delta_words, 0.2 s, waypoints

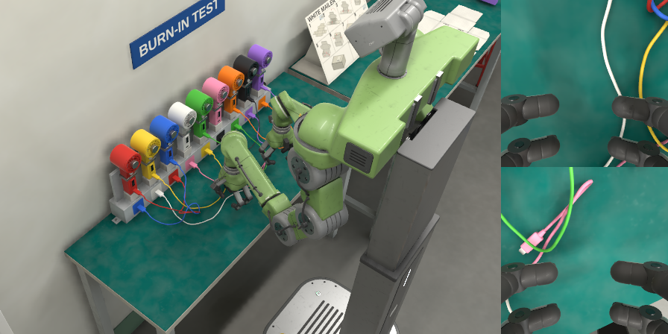R 139 1455 1405, -1 100 3, 92 -1 39, 38, tips 19 -27 130, 18 27 130, -18 27 130, -18 -28 130. L -19 1478 1232, -2 100 -2, -68 0 73, 38, tips 18 27 130, 18 -27 131, -18 -27 131, -18 27 130. Base. Camera 1531, 2 73 68, 100 -3 0

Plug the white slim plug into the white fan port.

R left 10 down 10 near 40 ccw 36 open 1t500499500i500500500m500501500r500499500 L left 62 up 4 near 36 ccw 11 tipleft 1i500500500m500500500r500500500 B501500500
